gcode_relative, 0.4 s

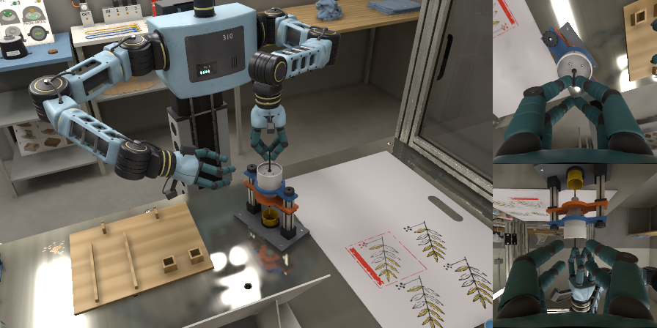R 494 -180 236, 9 90 -42, -100 10 -1, 30, tips 19 -23 131, 19 23 131, -19 23 131, -19 -23 131. L 489 -49 241, 0 0 -100, -48 -88 0, 1, tips 18 7 131, 19 -10 131, -19 -7 130, -19 6 131. Base. Camera 1208 -498 794, -72 39 -57, 49 87 -4

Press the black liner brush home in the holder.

T2 G91 G1 X-0.9 Y-1.0 Z-2.9 A0.0 B0.0 C0.0 S0.1
T2 M100 (thumb) 0.0 4.1 0.8
T2 M100 (index) 0.0 -5.2 1.8
T2 M100 (middle) 0.0 -3.0 1.3
T2 M100 (ring) 0.0 3.9 1.3
